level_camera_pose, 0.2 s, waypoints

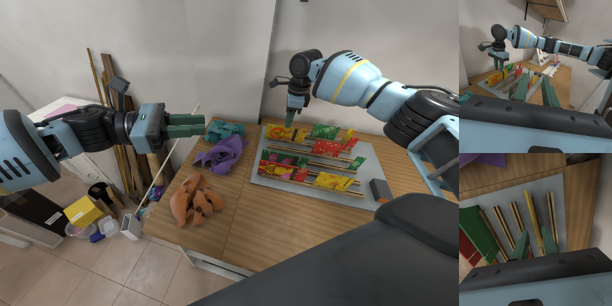R 225 397 535, 0 100 0, 26 0 96, 26. L -64 225 293, 99 5 14, 14 -1 -99, 26. Base. Camera 509, 0 73 68, 100 0 0
R556599384500600500526500596026 L484556323599505514514499401026 B500500500

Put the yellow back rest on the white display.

R557604384500600500526500596026
